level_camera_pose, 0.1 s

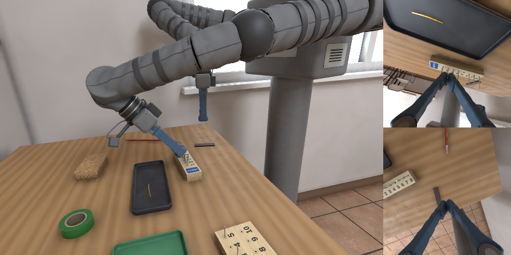R 32 229 756, 0 100 5, -1 -5 100, 0. L -46 261 548, 62 77 17, -37 9 93, 1. Camera 1128, -2 33 94, 100 5 0
R508557439500600505499495600000 L489565387562577517463509593001

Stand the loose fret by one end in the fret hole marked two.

L489566387562577517464509593000
